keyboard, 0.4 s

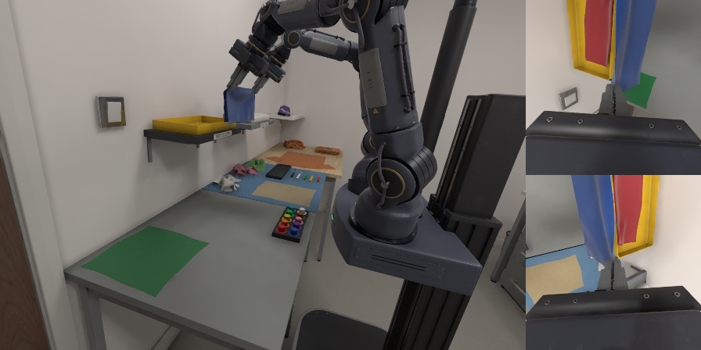R -32 -24 1011, -52 83 17, -79 -55 26, 2. L -99 -24 812, -52 84 17, 79 55 -27, 2. Base. Camera 480, 3 31 95, 100 -8 0

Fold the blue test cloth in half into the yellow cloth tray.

R> a72 r4 w26 i2 j6 L> a72 r4 w26 i2 j6 x1
